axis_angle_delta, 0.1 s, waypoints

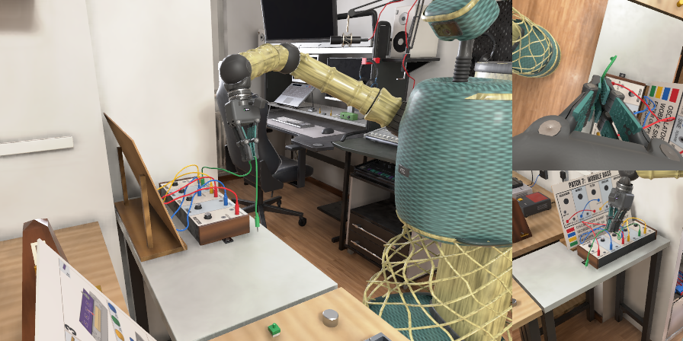R 716 87 205, -11 32 -94, 95 32 0, 3. Base. Camera 846 1029 471, -15 -94 -31, -99 16 -1

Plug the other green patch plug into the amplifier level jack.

position: -0.1 0.7 0.0; rotation: 0.88 -0.18 -0.43 0.2; gripper: 0.0
base: 0.0 0.0 0.0
